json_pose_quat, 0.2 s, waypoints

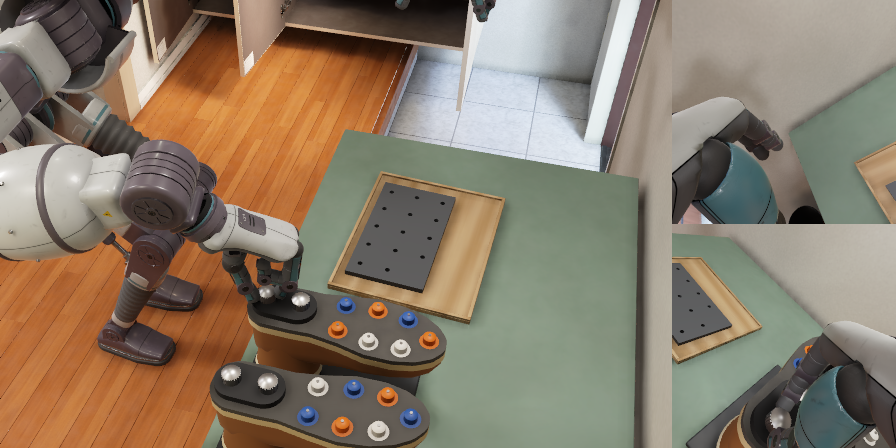R 627 -615 196, 0 0 -100, 94 34 0, 8, tips 20 37 153, 24 75 155, 9 56 80. L 760 -24 346, 0 0 -100, -100 0 0, 119, tips 22 14 152, 30 -130 154, 6 -130 154. Base. Camera 922 -1331 1052, -19 70 -69, 97 26 0
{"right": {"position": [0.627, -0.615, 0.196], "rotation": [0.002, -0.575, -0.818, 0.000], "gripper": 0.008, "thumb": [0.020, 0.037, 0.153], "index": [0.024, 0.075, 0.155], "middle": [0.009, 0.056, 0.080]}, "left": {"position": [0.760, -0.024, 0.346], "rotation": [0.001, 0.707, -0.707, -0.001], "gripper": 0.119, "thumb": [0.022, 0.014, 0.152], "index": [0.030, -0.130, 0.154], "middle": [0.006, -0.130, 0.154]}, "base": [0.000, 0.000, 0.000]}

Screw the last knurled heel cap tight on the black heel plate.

{"right": {"position": [0.626, -0.615, 0.196], "rotation": [-0.005, -0.721, -0.693, -0.001], "gripper": 0.000, "thumb": [0.024, 0.051, 0.149], "index": [0.026, 0.059, 0.150], "middle": [0.009, 0.056, 0.078]}}
